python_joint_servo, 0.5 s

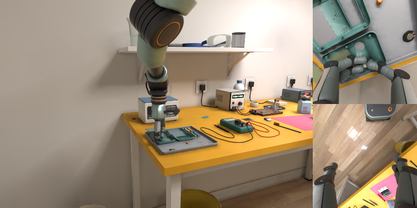R joints 25 0 83 0 -108 -90, 544 -236 193, 0 0 -100, 0 100 0, 126, tips 0 -75 146, 12 74 147, -12 74 147. L joints -12 45 67 51 -62 -2, 300 572 11, -1 0 -100, -96 -28 0, 2, tips 0 12 130, 12 -4 129, -12 -10 131. Torso joints 910. Camera -399 257 327, 89 41 -22, 42 -91 -1
right.servo_j([0.436, -0.002, 1.442, -0.003, -1.877, -1.572])
right.gripper.move(0.126)
right.move_thumb(0.000, -0.075, 0.146)
right.move_index(0.012, 0.074, 0.147)
right.move_middle(-0.012, 0.074, 0.147)
left.servo_j([-0.212, 0.781, 1.161, 0.891, -1.085, -0.035])
left.gripper.move(0.002)
left.move_thumb(0.000, 0.012, 0.130)
left.move_index(0.012, -0.004, 0.129)
left.move_middle(-0.012, -0.010, 0.131)
torso.move(0.910)

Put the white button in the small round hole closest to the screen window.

left.servo_j([-0.224, 0.794, 1.182, 0.901, -1.090, -0.022])
left.gripper.move(0.004)
left.move_thumb(0.000, 0.014, 0.130)
left.move_index(0.012, -0.006, 0.129)
left.move_middle(-0.012, -0.012, 0.131)
